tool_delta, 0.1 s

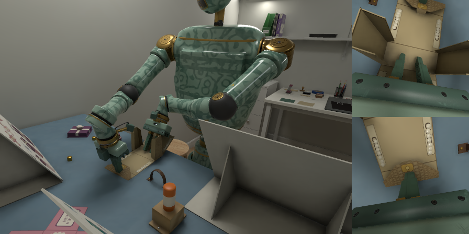R -187 435 631, 15 97 20, 84 -1 -55, 0. L -94 429 764, -31 83 -47, -83 0 55, 24. Base. Camera 454, 1 34 94, 100 -4 0

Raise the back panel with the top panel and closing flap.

R500500500 L492499509500501500500 B500500500
